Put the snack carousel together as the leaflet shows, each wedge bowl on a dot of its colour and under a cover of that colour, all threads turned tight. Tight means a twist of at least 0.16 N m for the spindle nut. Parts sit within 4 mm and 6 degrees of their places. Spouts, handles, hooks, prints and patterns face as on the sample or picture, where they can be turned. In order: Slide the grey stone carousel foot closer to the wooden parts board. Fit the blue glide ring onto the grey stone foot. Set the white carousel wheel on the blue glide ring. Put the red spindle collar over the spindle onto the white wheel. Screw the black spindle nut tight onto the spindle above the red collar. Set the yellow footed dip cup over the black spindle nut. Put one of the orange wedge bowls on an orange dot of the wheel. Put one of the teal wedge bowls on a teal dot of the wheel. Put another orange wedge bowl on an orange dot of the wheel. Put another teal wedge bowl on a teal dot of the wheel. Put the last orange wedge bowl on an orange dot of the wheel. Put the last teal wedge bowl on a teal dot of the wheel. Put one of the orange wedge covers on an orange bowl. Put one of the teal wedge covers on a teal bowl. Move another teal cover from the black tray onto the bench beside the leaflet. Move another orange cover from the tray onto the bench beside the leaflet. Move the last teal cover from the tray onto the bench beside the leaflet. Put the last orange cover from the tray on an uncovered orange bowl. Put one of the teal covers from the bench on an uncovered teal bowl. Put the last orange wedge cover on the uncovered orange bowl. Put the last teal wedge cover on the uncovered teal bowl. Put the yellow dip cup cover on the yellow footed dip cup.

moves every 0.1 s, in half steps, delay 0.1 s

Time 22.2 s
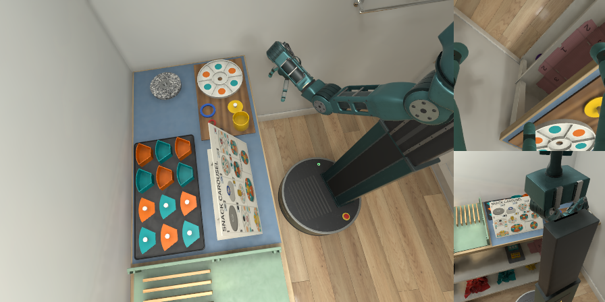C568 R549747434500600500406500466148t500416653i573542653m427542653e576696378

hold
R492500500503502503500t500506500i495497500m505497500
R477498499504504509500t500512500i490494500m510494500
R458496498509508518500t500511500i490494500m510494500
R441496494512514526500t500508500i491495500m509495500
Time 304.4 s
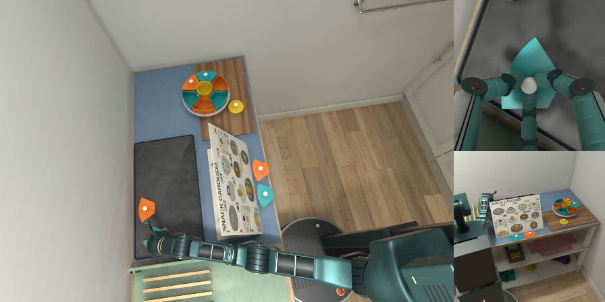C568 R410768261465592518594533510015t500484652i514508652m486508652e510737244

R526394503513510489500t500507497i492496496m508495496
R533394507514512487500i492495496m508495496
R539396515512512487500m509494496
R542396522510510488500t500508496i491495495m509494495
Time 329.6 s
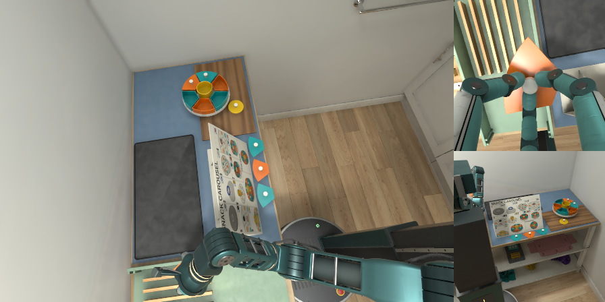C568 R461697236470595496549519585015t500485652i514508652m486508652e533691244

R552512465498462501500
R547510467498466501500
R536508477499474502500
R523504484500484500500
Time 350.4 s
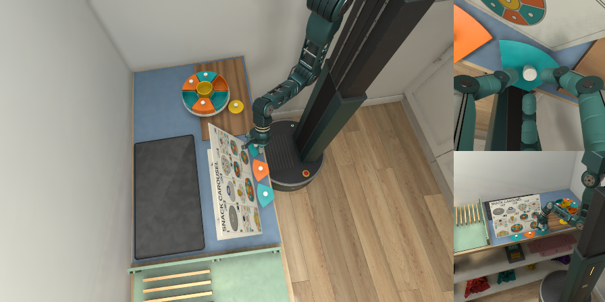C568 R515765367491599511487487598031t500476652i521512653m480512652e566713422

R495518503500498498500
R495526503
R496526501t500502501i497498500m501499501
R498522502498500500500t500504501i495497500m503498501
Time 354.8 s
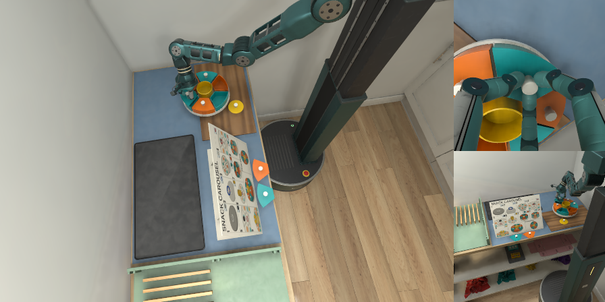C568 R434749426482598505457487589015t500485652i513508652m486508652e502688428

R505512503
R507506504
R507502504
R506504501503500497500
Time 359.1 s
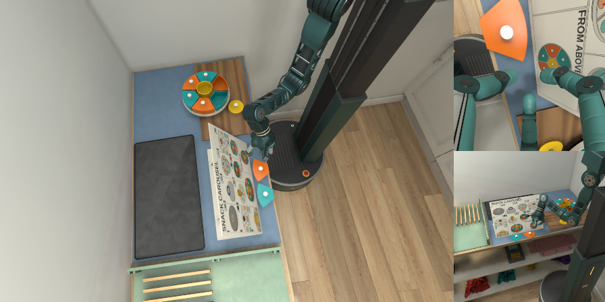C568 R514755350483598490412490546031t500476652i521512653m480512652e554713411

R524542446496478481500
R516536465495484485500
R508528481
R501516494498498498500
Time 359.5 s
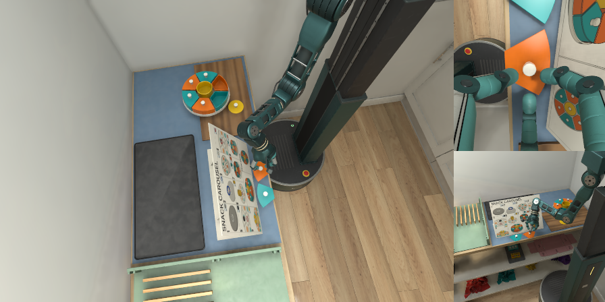C568 R519763340498599487406502533031t500476652i521512653m480512652e548711403

hold
R500500500
R500500500
hold
R498506498
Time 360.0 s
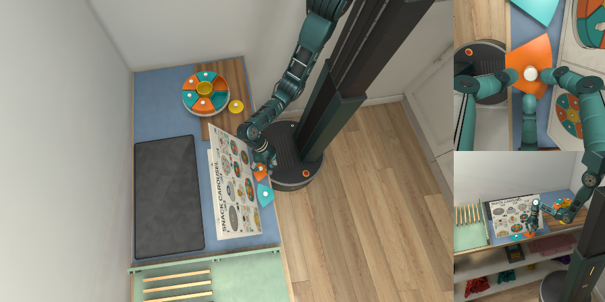C568 R519765339498599486405503533031t500476652i521512653m480512652e547710402

R498516498
R499522496
R499526496t500501500i499499500m501500500
R499524496t500505500i495497500m504498500
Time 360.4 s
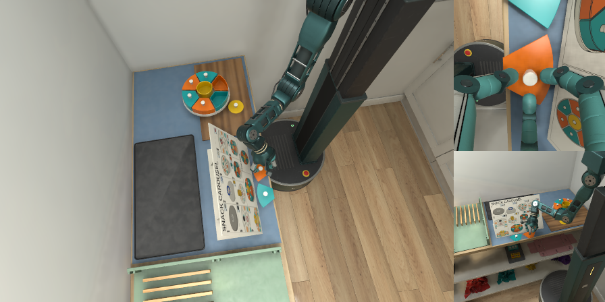C568 R519768339498599486406503533031t500476652i521512653m480512652e547710402

R498520498
R498510498t500505500i495497500m504498500
R500504500t500505500i495497500m504498500
Rt500505500i495497500m504498500
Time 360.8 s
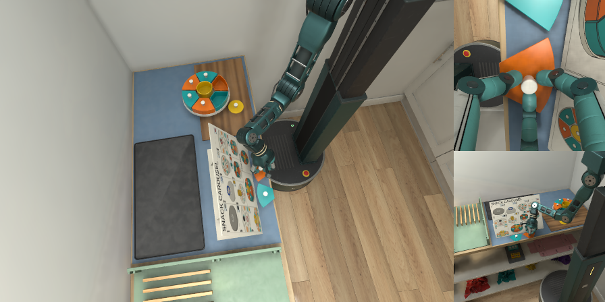C568 R518772338498599487406503533020t500482652i515509653m484509652e546710401

Rt500503500i497498500m504497500
R500500500500500498500t500502499i496498498m503498499
Rt500506497i492495495m507496496
Rt500508496i489494493m510494494
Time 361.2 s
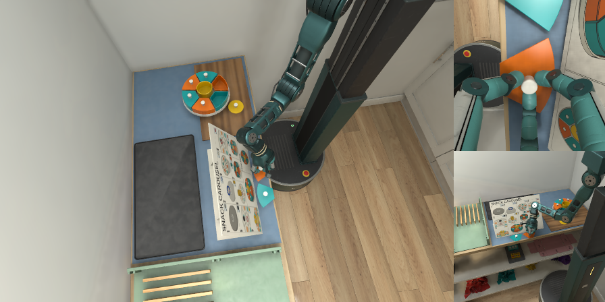C568 R518772338499599486406503533016t500483653i514508653m485509653e546710401

Rt500506497i492495495m507496496
hold
R502488502500502500500
R501472506500504500500
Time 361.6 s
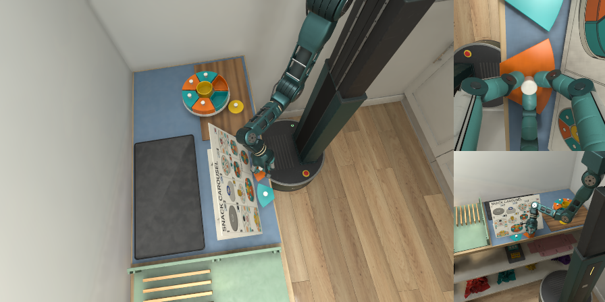C568 R518772338499599487406503533015t500484652i513508652m486508652e546710401

R498452520500512498500
R494440538503524497500
R491444551503534495500
R492456558503540495500t500507496i491494495m509495495
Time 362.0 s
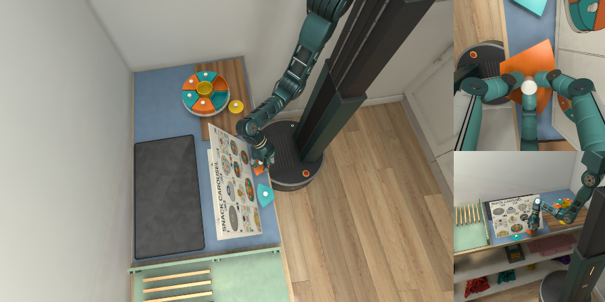C568 R518761344499599488410505544015t500484652i513508652m486508652e548711404

R492466558505540495500t500508496i490494495m510494495
R492472558505540495500i489493494
R490478557505540497500m510494495
R490480557505540497500
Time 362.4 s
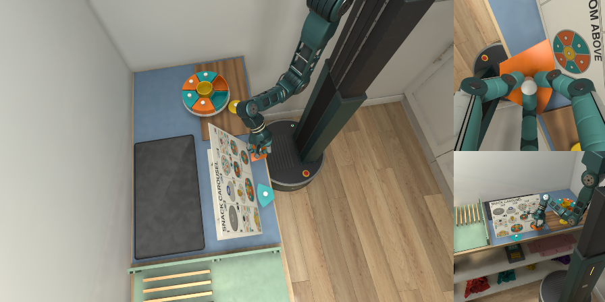C568 R516754356500600490427506568015t500484652i513508652m486508652e553713412

R488482557505540497500t500506497i492495496m507496496
R488484557505540497500t500506498m506496497
R486486556505538497500
R486488556505538497500i493495497
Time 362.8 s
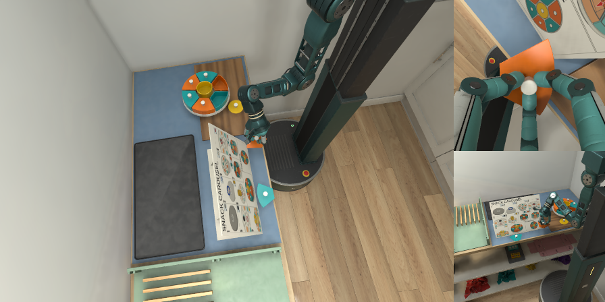C568 R513751368500600493450506586015t500484652i513508652m486508652e559713417

R484488556505540497500i493495496
R482490554506540499500
R480492553506540499500
R478492555506540499500
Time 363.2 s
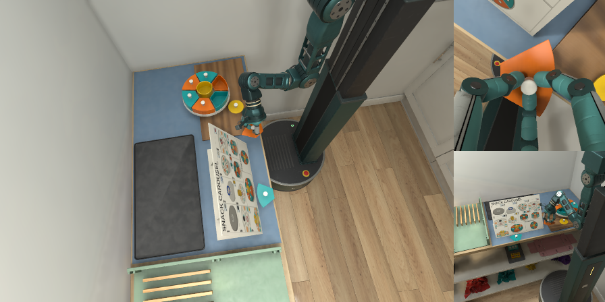C568 R510748380500600497477503597015t500484652i513508652m486508652e564713420

R476492554504540499500
R474494554506540499500
R475494552506540499500
R475494552506540501500
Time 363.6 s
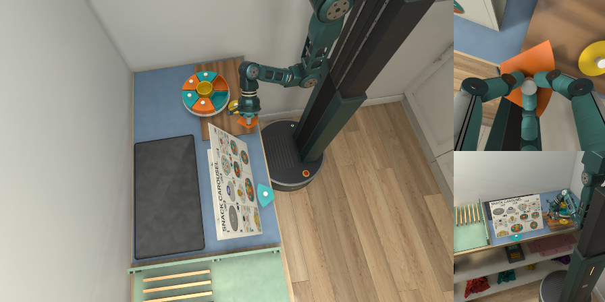C568 R505747391501600500506500600015t500484652i513508652m486508652e566713420

R475496552506538501500
R473496551506538501500
R471496551506540501500
R471496551506540501500
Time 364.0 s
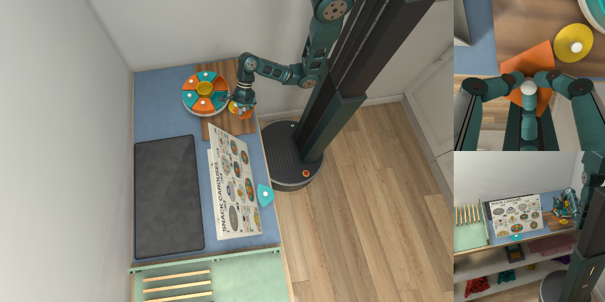C568 R499746402501600503534497594015t500484652i513508652m486508652e566713419

R471496551506540501500
R471496551506540501500
R471496551505540503500t500506497i493495497m506495497
R471496551507538504500i494495497m506495497
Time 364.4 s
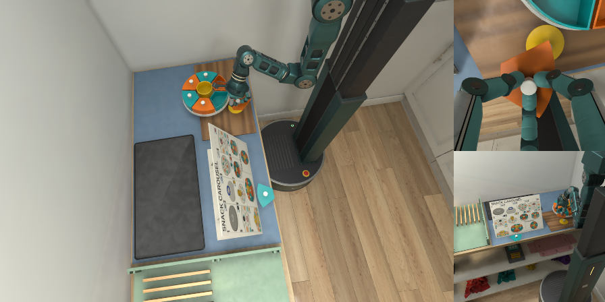C568 R493745413502600506560494580015t500484652i513507652m486508652e563713419

R471498551507538504500
R471498551505540503500i494495497m506495497
R471498551505540503500i494495497m506495497
R471498551507540506500i494495497m506495497
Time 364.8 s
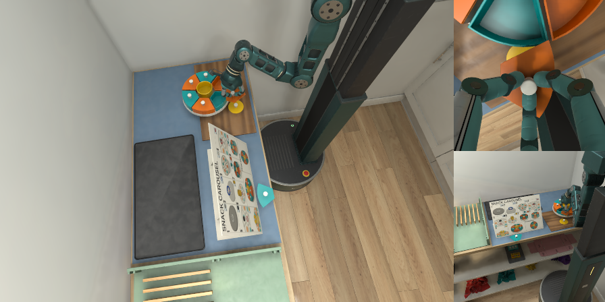C568 R487745424502600510580493559015t500484652i513507652m486508652e560713419

R471500551507538506500i494495497m506495497
R471500549505538505500t500507497i493494496m507495496
R469500551505540505500i494495497m506495497
R469504551507540506500i494495497m506495497
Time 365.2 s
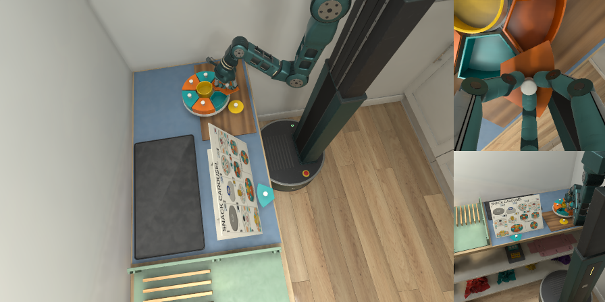C568 R481745434502599513594494534015t500484652i513507652m486508652e556713420

R467508548507538506500i494495497m506495497
R468512544507536506500i493494496m507494496
R473514533505528505500t500508496i492493495m508494495
R482518519503518503500t500509496i491493495m509493495
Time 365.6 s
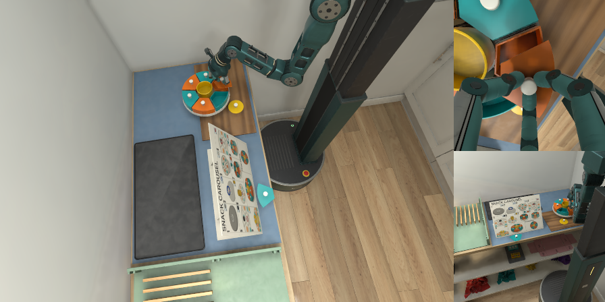C568 R474747445502599516600496507015t500484652i513507652m486508652e551713422

R491514506t500508496i491493495m509494495
R496506501t500506497i494495497m506495497
Ri494495497m506495497
Ri494495497m506495497
Ri494495497m506495497
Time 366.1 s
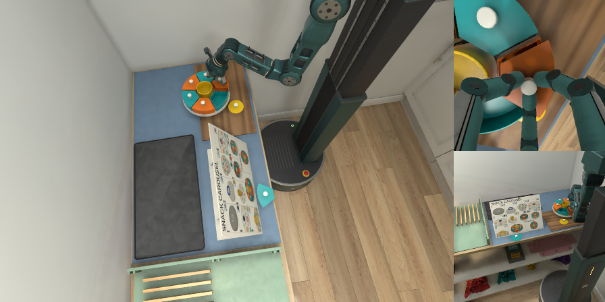C568 R472749446503598517600497502015t500484652i513507652m486508652e549712422

R500504498503500503500i494495497m506495497
R498510498507500506500i494494497m506495497
R498512498511498506500i494494497m506495497
R501512496509498506500i494494497m506495497
R497508495507498506500i494494496m506495497
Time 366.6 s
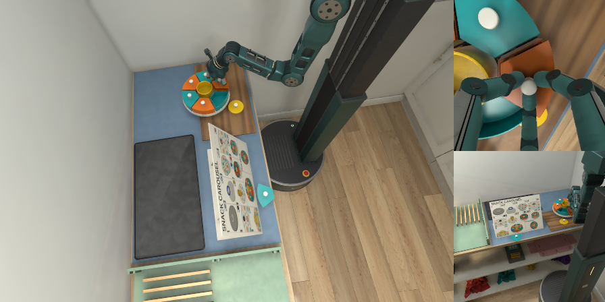C568 R472751446500598522600500502015t500484652i513507653m486508652e552713421

R493504496i494494496m506495497
R492504498500500502500i494494496m506495497
R498504500497502505500i494495497m506495497
R502506500494500509500i494495497m506495497
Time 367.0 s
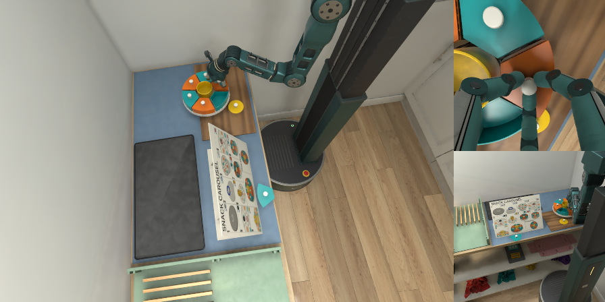C568 R471752445497597524600502503015t500484652i513507652m486508652e553713421

R506506501494500511500i494495497m506495497
R505504503496500509500i494494497m506495497
Ri494494497m506495497
R500502500500500502500i494494497m506495497
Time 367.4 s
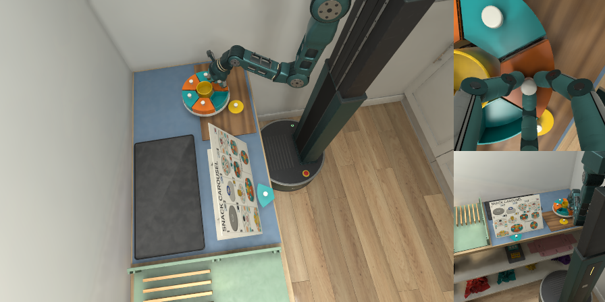C568 R471753445490597521600509503015t500484652i513507653m486508652e557713420

Rt500507497i494494497m506495497
Ri494494496m506495497
Rt500506497i495495497m505495497
Rt500503499i498498499m502498499
R500502500t500499500i500500501m499500500
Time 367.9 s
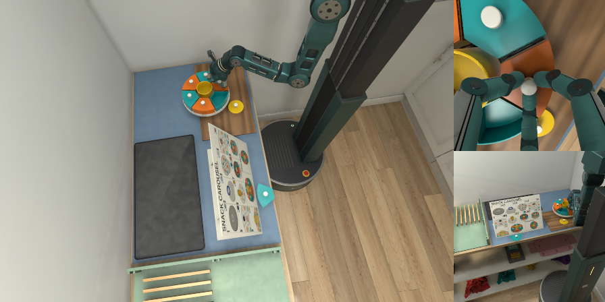C568 R471753445490597521599510503015t500484652i513507653m486508652e558713420

Rt500499500i501501500
Rt500498500i501501500m498501500
R500500500t500498499i502501499m497501500
R500498500t500496500i503502500m496503501
R501488496t500497500i503502500m495503501
R504474489500498500500m495503501
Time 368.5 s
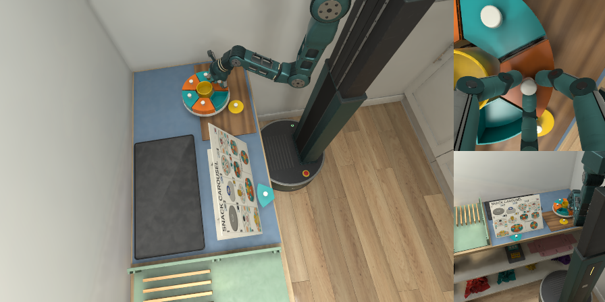C568 R471753445490597520599510503021t500480652i516509653m484509652e558713420

R513462468500488498500i503502500m498501500
R526458444501476496500t500499500
R534466427501466494500t500498500i503502500
R535478422502462492500
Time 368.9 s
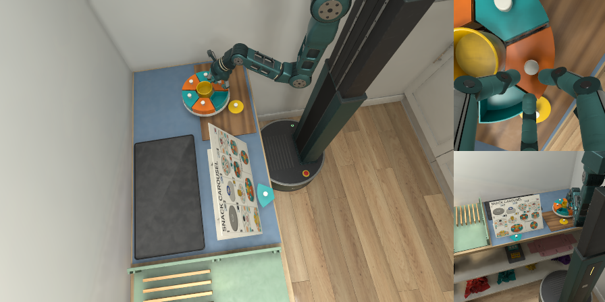C568 R474747439489597520599509511028t500478652i519511653m480512652e559713420

R533488421501462494500
R533496421501462494500
R533500423501462494500m499500500
R533502423499460494500
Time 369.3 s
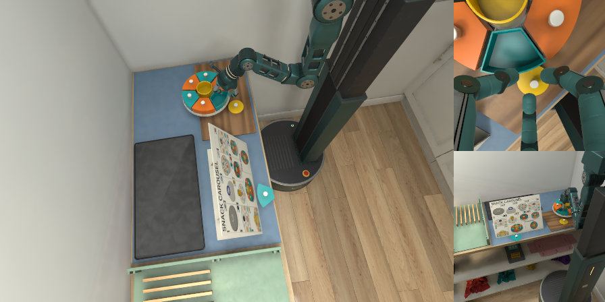C568 R481743423488597519593504538031t500477652i521512653m480512652e565713419

R533504423499460494500
R533506423501462494500
R530508425501462494500
R530508425501462494500
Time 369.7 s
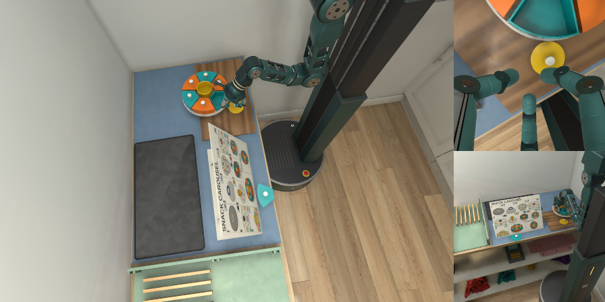C568 R488744406487598517578500562031t500477652i521512653m479512652e569713421

R532510425501462494500
R532510425501462494500
R530510425501460496500
R528508424501460496500
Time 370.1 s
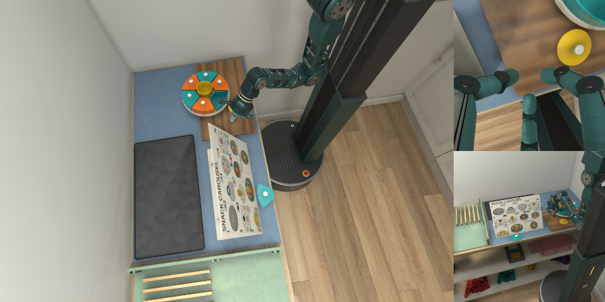C568 R495746390486598515558496582031t500477652i521512653m479512652e569713422

R528510424501462494500
R528510424503462495500
R528510424503462495500
R528510424501460494500
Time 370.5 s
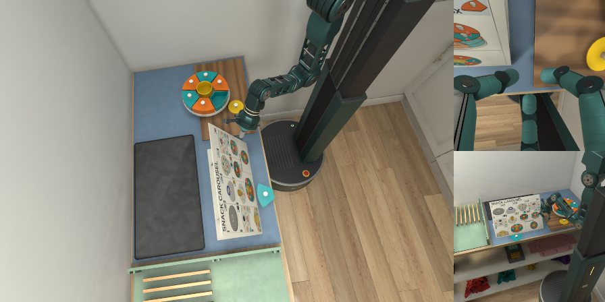C568 R501748374485598513532492594031t500477652i521512653m479512652e564713421

R528512426501462494500
R526512426501462494500
R526512424501462494500
R526512424503462495500
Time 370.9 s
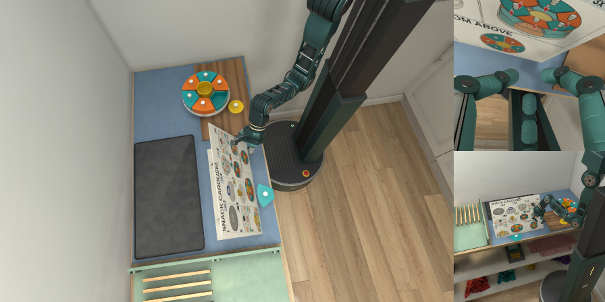C568 R507751359485598511504490599031t500477652i521512653m479512652e559713415

R526514424503460495500
R526514424501460494500
R526514426501462496500
R526512426503462497500
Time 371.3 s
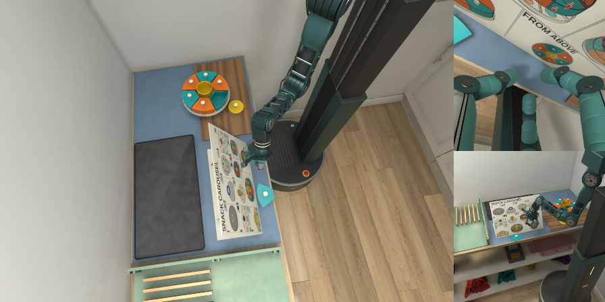C568 R512753343486599509476487596031t500477652i521512653m479512652e553712406

R526514426503462497500
R525516423501462494500
R524518425501462494500
R524518425501460496500
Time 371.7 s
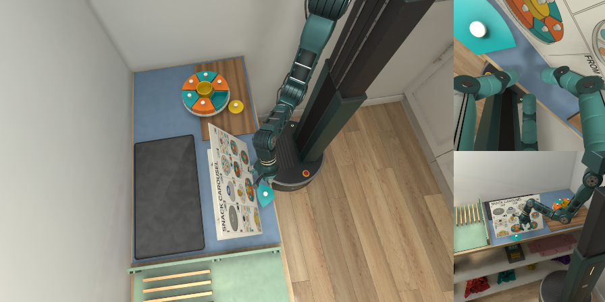C568 R518757327486599508450486586031t500477652i521512653m479512652e548709394

R523522429501462496500
R522526435501466496500
R514526454501476496500
R507524475500486498500
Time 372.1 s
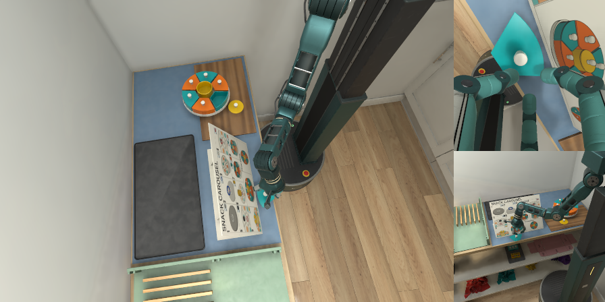C568 R523761312487599506428486569031t500477652i521512653m479512652e545702380

R502516492
hold
R500500502
hold
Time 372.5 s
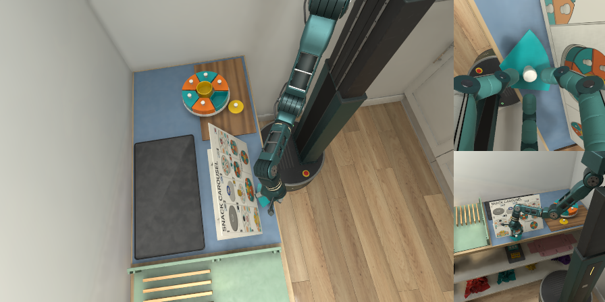C568 R524765308488599506424487564031t500477652i521512653m479512652e544700377

hold
R500506500
R498516502
R495524503
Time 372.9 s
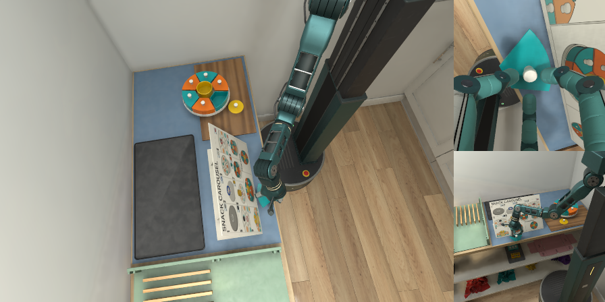C568 R524766308488599506424487564031t500477652i521512653m479512652e544700377

R495526503i498499499
R498524502t500504500i495497499m504498500
R498520502i495497500
R498512500t500504500m504498500
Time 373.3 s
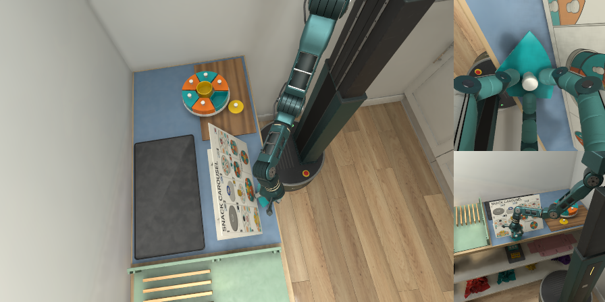C568 R523771309488599506424487564026t500479652i518510652m481511652e543699376

Rt500504500i496498500m504498500
Rt500504500i495497500m504498500
Rt500504500m504498500
Rt500501500i498499499m501499499
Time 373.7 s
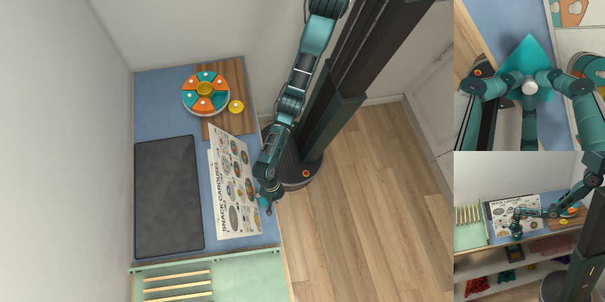C568 R523772309488599506424487564018t500483652i514508653m485509653e543699376

Rt500503498i494497496m505497497
Rt500507496i490494494m509495495
Rt500508496i489494494m511494494
hold
R500488502500498502500m510494495
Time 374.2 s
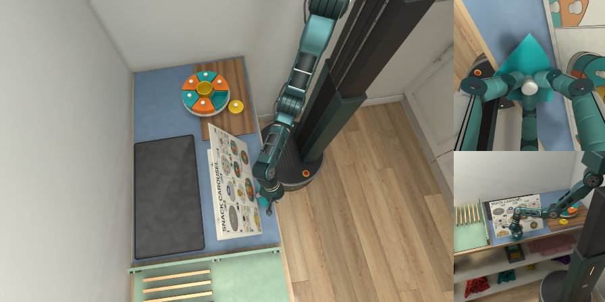C568 R523772309488599506424487564015t500484652i513508652m486508652e543699376

R500472502498498502500
R497448505492492500500
R496428511483484503500
R492424517478478506500
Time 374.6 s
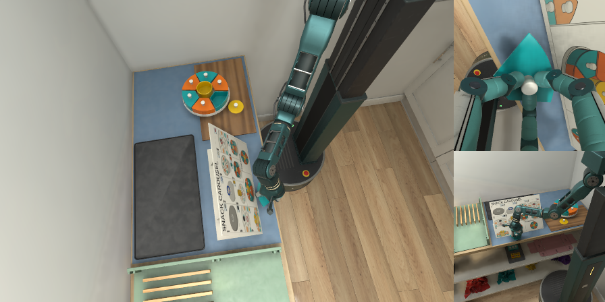C568 R522766309487599503423488562015t500484652i513508652m486508652e544701378

R493432521476476507500
R489440522474474509500
R489448522475474511500
R489454524477474513500
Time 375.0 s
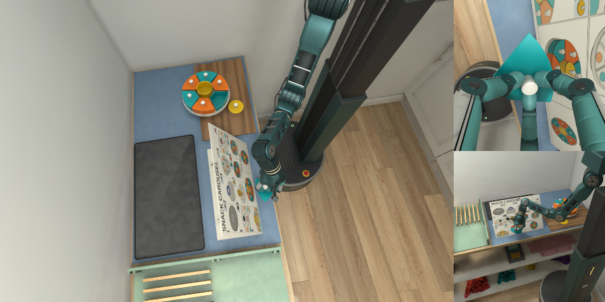C568 R521752313483597483414494550015t500484652i513508652m486508652e546706389

R486456526476474515500
R485460530478474518500
R485464532479474520500
R484468535481474523500
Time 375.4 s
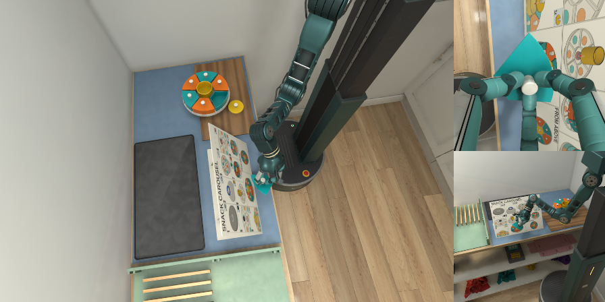C568 R518742317478590462406491534015t500484652i513508652m486508652e548710397

R482468537483476523500
R482470537485476523500
R481474539484476525500
R481476543486478528500
